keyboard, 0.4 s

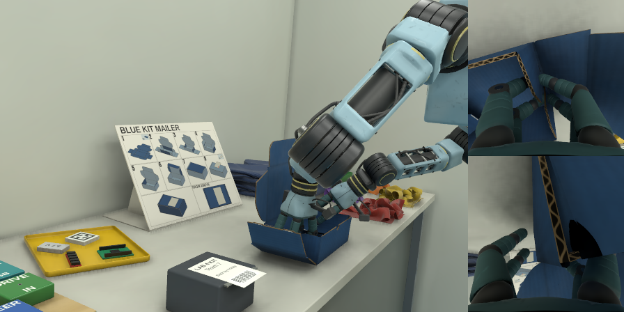R 240 344 1256, -70 69 18, -38 -15 -91, 58, tips 19 -35 131, 19 38 131, -19 19 131, -19 -36 131. L 158 362 1057, -11 99 7, -72 -3 -69, 0, tips 19 -4 123, 19 -17 130, -19 -6 126, -19 8 127. Base. Camera 392, 1 15 99, 100 -6 0

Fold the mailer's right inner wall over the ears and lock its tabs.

R> d3 f2 w6 i7 e8 l1 x3 thumb 0 2 0 index 0 -2 0 middle 0 -6 -1 ring 0 4 0
